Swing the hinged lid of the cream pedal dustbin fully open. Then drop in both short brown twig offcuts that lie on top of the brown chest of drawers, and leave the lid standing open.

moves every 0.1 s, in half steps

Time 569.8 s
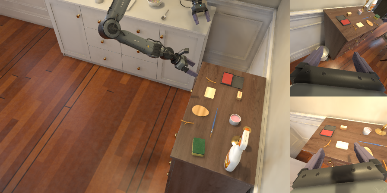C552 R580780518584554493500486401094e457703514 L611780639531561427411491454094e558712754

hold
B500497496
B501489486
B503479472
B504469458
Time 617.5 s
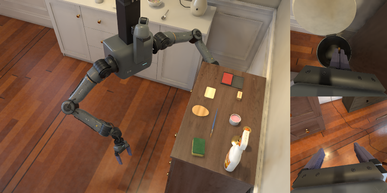C552 R470925439528582450439475425094e378851500 L676931594551584480463500407006e603827656

L506600498501510502500
L506596498499512503500
L506592498498512501500
L507580500500508500500
L504562499500506500530
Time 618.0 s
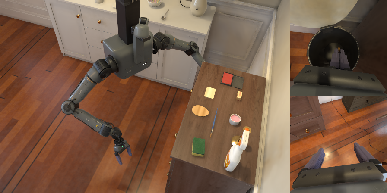C552 R470925439528582450439475425094e378851500 L678958593548584475454500411006e598849644

L504540499500504500500
L504524499500504500500
L503510501
L501502502
hold
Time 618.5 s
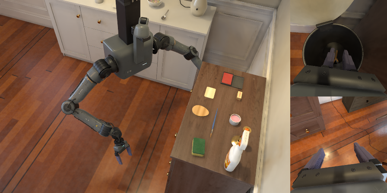C552 R470925439528582450439475425094e378851500 L678964593547584474451500413035e597853638

hold
L500500500
hold
hold
L497486502500500500540
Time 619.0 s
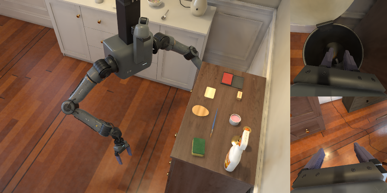C552 R470925439528582450439475425094e378851500 L678964593547584474451500413036e597853638

L492468506500500500540
L485444513500500500540
L480424516500498500540
L477414516500500500540
L476414514500500500530
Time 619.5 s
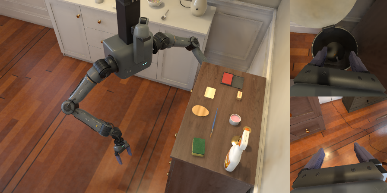C552 R470925439528582450439476425094e378851500 L674947597547584474452500412076e600838653

L476414511
L476416511
L477420513
L479428512
L486448507
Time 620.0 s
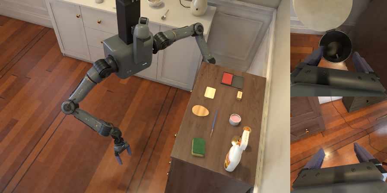C552 R470925439528582450439475425094e378851500 L667925600548584474452500412094e606809659

L491470504
L495488503
L498496501
hold
hold
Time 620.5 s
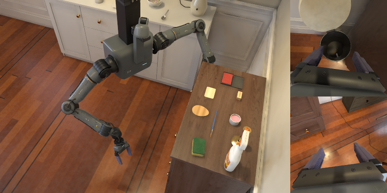C552 R470925439528582450439475425094e378851500 L666921601547584474452500412094e606802658

hold
hold
hold
hold
hold
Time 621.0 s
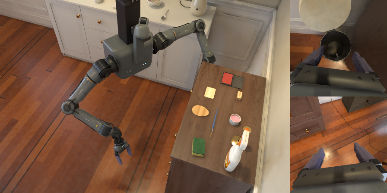C552 R470925439528582450439475425094e378851500 L666921601547584474452500412094e606802658

done
